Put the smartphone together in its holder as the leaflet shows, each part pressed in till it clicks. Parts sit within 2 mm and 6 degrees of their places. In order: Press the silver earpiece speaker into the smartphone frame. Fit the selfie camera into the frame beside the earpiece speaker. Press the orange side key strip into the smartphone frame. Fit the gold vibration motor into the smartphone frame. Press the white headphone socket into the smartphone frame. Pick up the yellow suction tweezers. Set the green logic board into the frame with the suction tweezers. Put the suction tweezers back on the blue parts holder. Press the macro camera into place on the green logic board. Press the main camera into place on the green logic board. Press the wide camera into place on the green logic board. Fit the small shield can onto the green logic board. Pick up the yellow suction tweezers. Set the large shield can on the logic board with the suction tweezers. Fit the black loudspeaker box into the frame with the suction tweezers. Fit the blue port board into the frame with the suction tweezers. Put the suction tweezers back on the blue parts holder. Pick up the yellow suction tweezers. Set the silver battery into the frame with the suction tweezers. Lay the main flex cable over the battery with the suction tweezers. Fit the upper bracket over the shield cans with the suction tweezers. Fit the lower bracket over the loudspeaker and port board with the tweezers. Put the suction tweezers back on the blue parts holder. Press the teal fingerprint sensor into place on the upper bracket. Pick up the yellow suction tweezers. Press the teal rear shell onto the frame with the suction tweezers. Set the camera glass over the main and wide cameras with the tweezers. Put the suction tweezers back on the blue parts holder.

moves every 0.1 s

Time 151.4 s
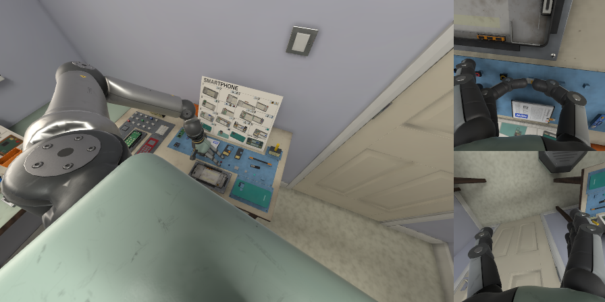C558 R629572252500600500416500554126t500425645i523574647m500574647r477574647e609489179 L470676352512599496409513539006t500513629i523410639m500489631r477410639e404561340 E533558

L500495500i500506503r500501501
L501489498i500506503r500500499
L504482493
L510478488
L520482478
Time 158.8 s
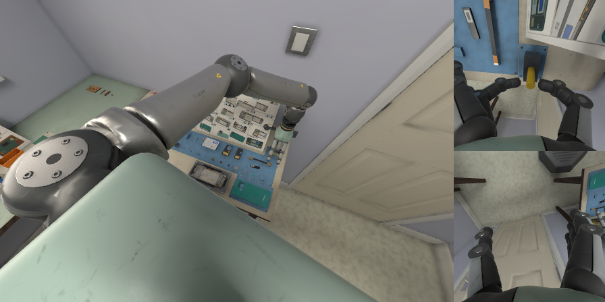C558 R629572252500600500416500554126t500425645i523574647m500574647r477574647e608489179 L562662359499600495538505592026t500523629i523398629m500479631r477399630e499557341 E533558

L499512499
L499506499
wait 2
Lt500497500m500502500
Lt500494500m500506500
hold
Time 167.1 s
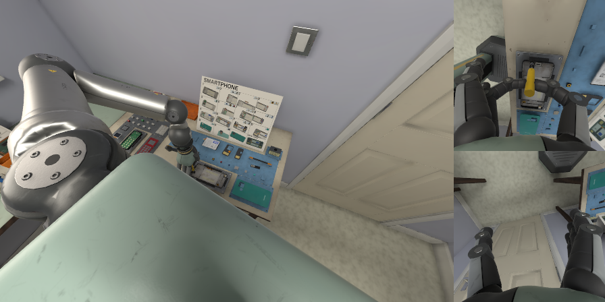C558 R629571252500600500416500554126t500425645i523574647m500574647r477574647e609489180 L458659327498600495538506592006t500514628i523422645m500490630r477421645e395554334 E533558

L498509499
L498510500
L499506500
Lt500482489m500530476r500501500
hold
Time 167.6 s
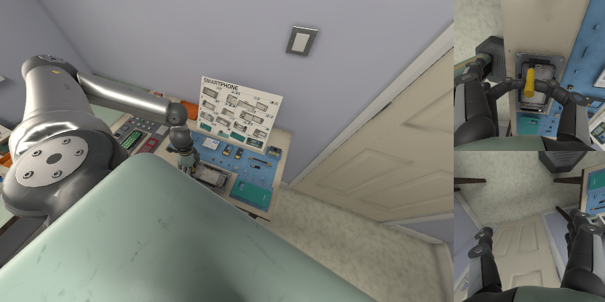C558 R629572252500600500416500554126t500425645i523574647m500574647r477574647e609489180 L457662327498600495538506592007t500514627i523422645m500490629r477421645e395554335 E533558

L498504500
hold
L498503499
L498498499
L499492500
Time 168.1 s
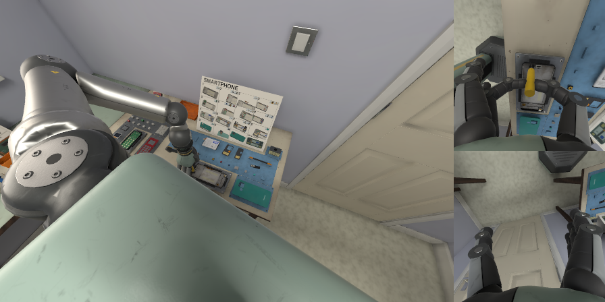C558 R629572252500600500416500554126t500425645i523574647m500574647r477574647e609489180 L457661327498600494538506592007t500514628i523422645m500490630r477422645e395554334 E533558

L509489502
L522491504
L528495505
L529498506
L528500506e532497520
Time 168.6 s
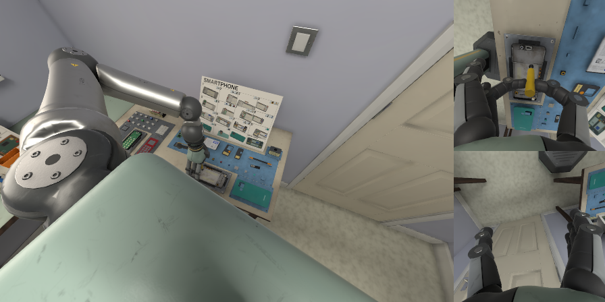C558 R629572252500600500416500554126t500425645i523574647m500574647r477574647e609489180 L468658329498600494538506592007t500515628i523422645m500490630r477422645e405554342 E533558

L527501505
L518503503
L506506500
L499508500
L497510500
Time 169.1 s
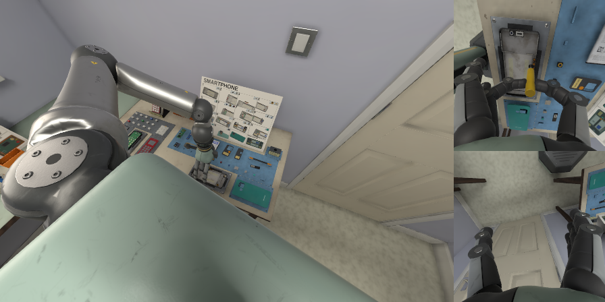C558 R629572252500600500416500554126t500425645i523574647m500574647r477574647e609490179 L475662331498600494538506592007t500515628i523422645m500490630r477422645e414555347 E533558

L498507500
hold
hold
hold
L498502500500507500500
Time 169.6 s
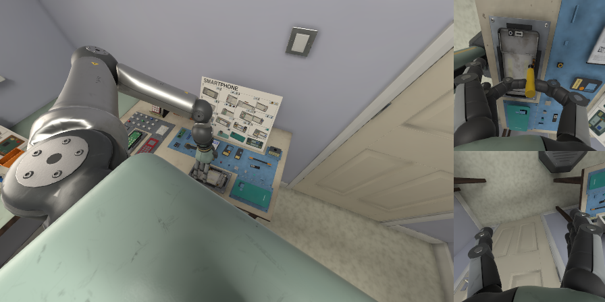C558 R629572252500600500416500554126t500425645i523574647m500574647r477574647e609490180 L475662332498600495539506592007t500515628i523422645m500490629r477422645e414555347 E533558

L499500499500512500500
L499499499500509500500
L499500499500503500500
L499500499500494500500t500481487r500501500
L500500499500487500500
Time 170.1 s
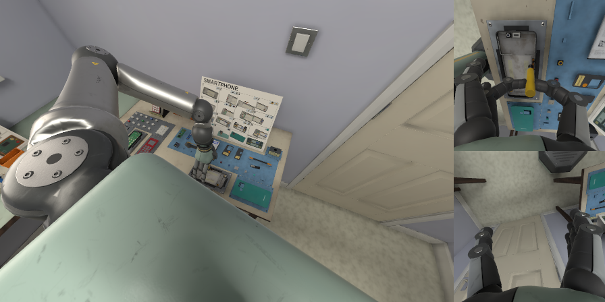C558 R629572252500600500416500554126t500425645i523574647m500574647r477574647e609489179 L475662331498600495543506590007t500515628i523422645m500490629r477422645e414555347 E533558

L500500499500484500500
L500500499500485500500
L500500500500491500500
L500500500500498500500
L499500499500506500500
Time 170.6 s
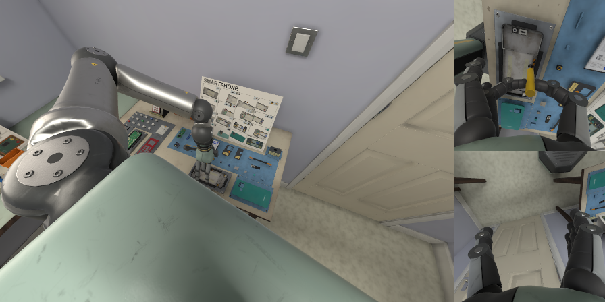C558 R629572252500600500416500554126t500425645i523574647m500574647r477574647e609489179 L476662331498600494527506596007t500515628i523422645m500490629r477423645e414556347 E533558

L499500499500512500500
L498503499500509500500
L498505500
L498505500
L498505500
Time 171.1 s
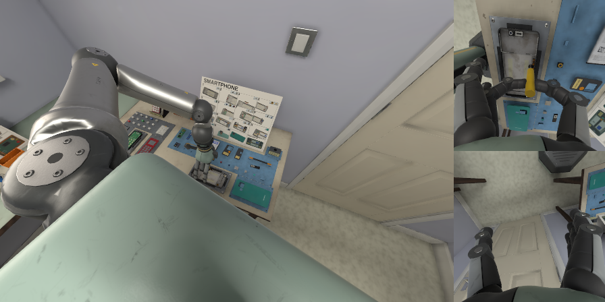C558 R629572252500600500416500554126t500425645i523574647m500574647r477574647e609490180 L475662332498600495538506592007t500515628i523422645m500490629r477423645e414556348 E533558

hold
hold
L498498500
L500492497e501493502
L507491486
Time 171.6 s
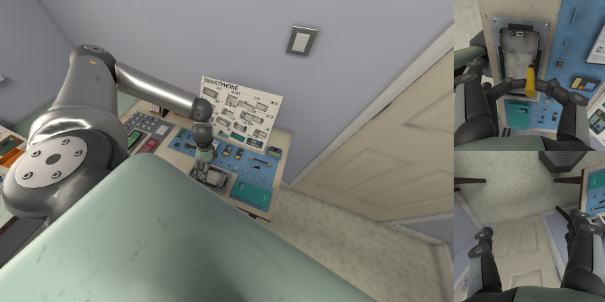C558 R629572252500600500416500554126t500425645i523574647m500574647r477574647e609489179 L476660331498600495538506592007t500515628i523422645m500490630r477423645e414554347 E533558

L515492474
L519496468
L520499468
L520500469
L518501471
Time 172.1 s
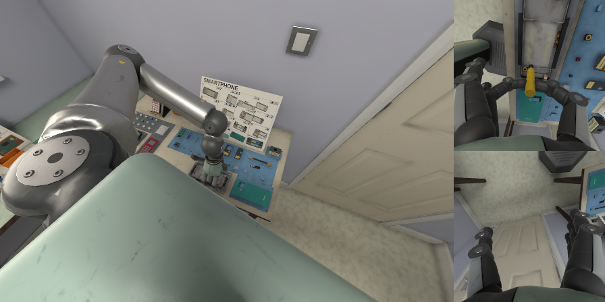C558 R629572252500600500416500554126t500425645i523574647m500574647r477574647e609489179 L486659315497600495538506592007t500515628i523422645m500490630r477423645e430557353 E533558

L510504482
L503507493
L498509499499500499500
L497510500
L497506500
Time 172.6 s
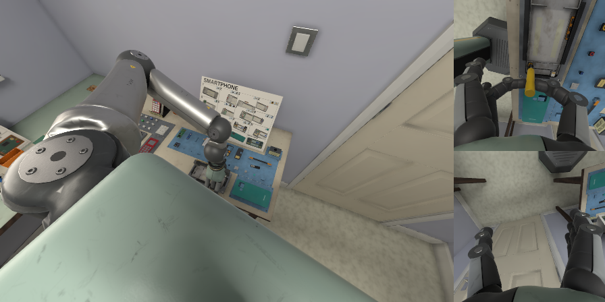C558 R629572252500600500416500554126t500425645i523574647m500574647r477574647e609489180 L488662312498600494538506592008t500515628i523422645m500490630r477423645e435560354 E533558

hold
L498505500
hold
L497505500500501500500
L498502499500507500500e506497501
